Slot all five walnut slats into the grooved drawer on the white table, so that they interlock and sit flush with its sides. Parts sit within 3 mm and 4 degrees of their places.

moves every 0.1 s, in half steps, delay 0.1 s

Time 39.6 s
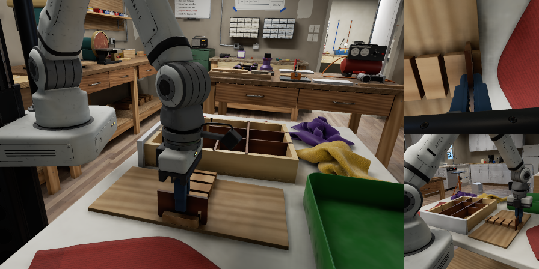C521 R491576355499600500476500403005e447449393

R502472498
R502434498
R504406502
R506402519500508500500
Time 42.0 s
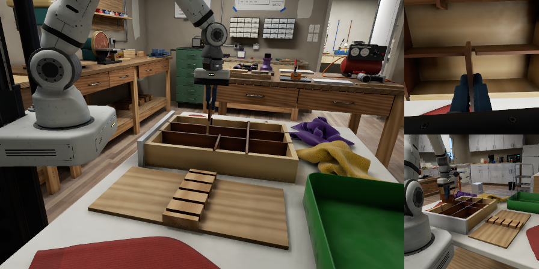C521 R508557464499600500401499516005e442435447

R504504502
hold
hold
hold
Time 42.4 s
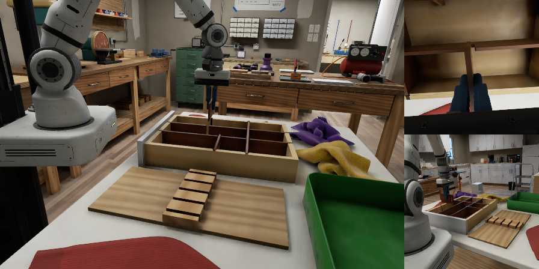C521 R508557465499600500401499516005e443435448

hold
R500510502500502500500
R497518506500504500500
R498524504500504500500
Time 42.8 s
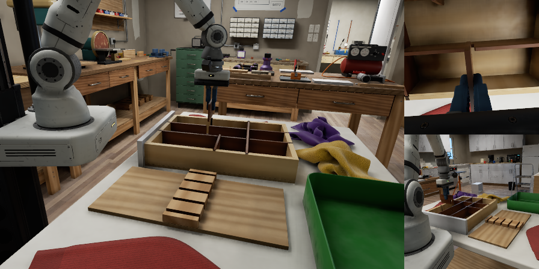C521 R507558466499600500402499518005e443435448

R500524500
R502522498
R502522498
R500526498
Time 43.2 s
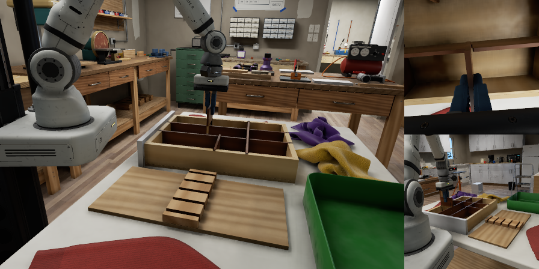C521 R507563466499600500402499519005e446437449

R500530498
R502534498
R502536498
R502536498
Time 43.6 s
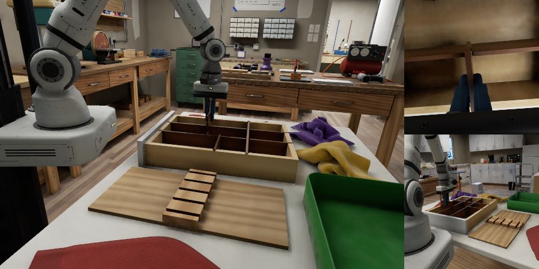C521 R507569466499600500402499519005e450440450

R500536498
R500532498
R502526498
R502520498
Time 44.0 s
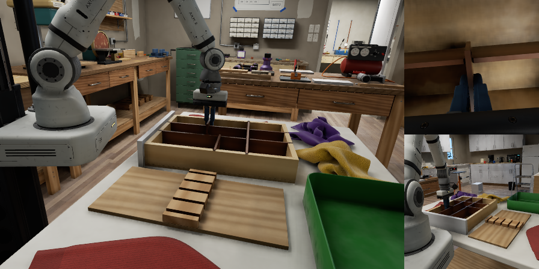C521 R507576466499600500402499519005e454442451

R502514498
hold
hold
R500506496502500500521
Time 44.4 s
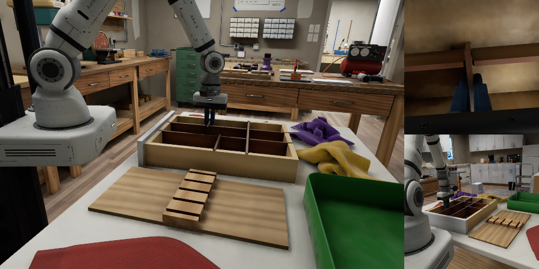C521 R507577466499600500402499519005e455443451

hold
hold
hold
hold
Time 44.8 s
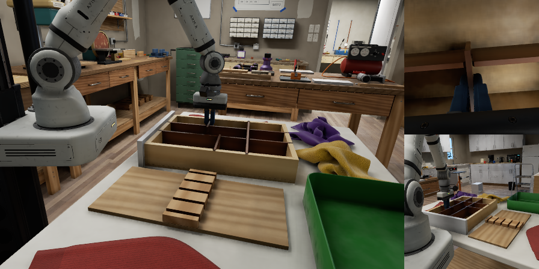C521 R507577466499600500402499518005e455443451

hold
hold
R502504498
hold
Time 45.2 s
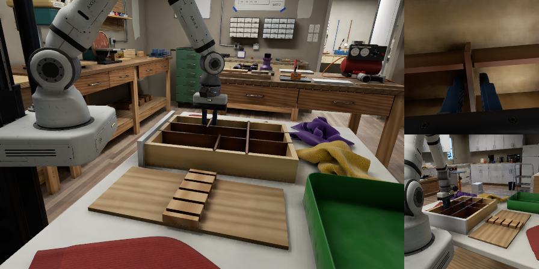C521 R507577466499600500402499519026e455443451

hold
R502500498
R502488498
R502470498
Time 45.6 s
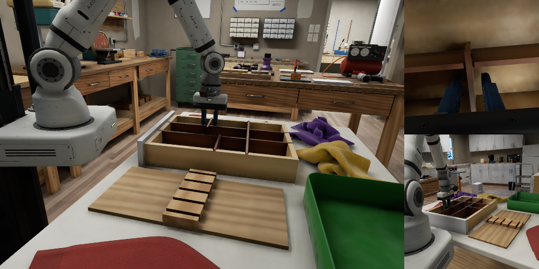C521 R507576466499600501402499519026e455443451

R500444498
R500420498500500500540
R502406498
R502402498
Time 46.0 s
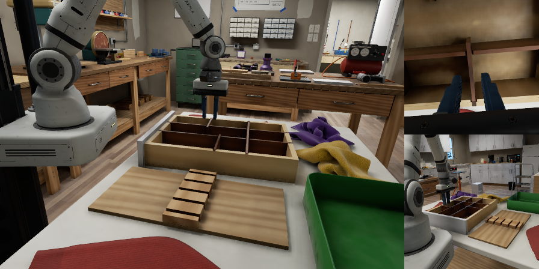C521 R507560466500600501402500519026e444436448

R502406496
R502416496
R502440498
R502466498
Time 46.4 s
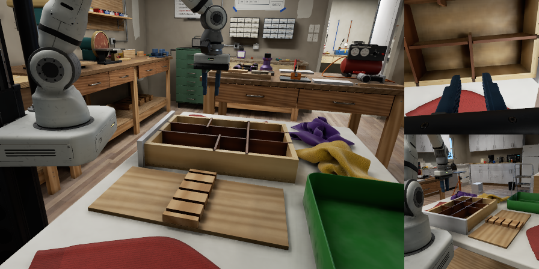C521 R507542466500600501402500519038e433430446

R502486498
hold
hold
hold
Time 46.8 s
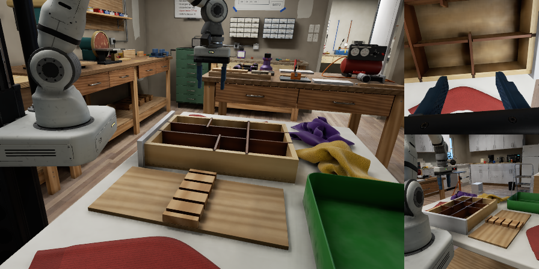C521 R507539466500600501402499519066e432430445

hold
hold
hold
hold
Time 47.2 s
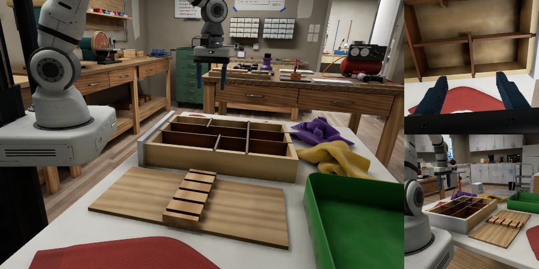C521 R507539466499600501402499519066e432430445

hold
hold
hold
hold
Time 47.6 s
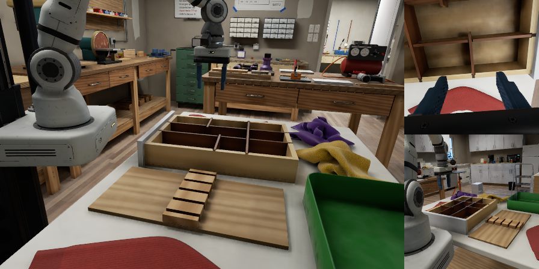C521 R507539466499600501402499519066e432430445

hold
hold
hold
hold
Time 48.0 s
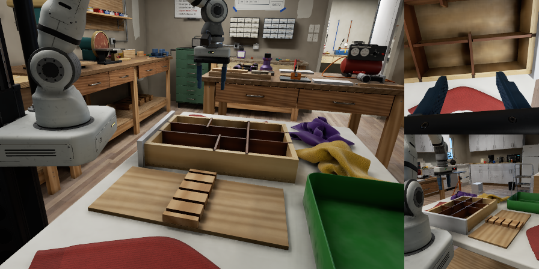C521 R507539466499600501402499519066e432430445

hold
hold
hold
hold
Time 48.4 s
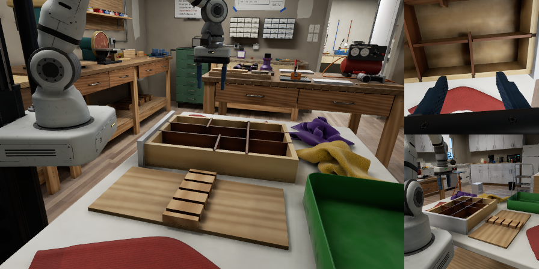C521 R507539466499600501402499519066e432430445

done
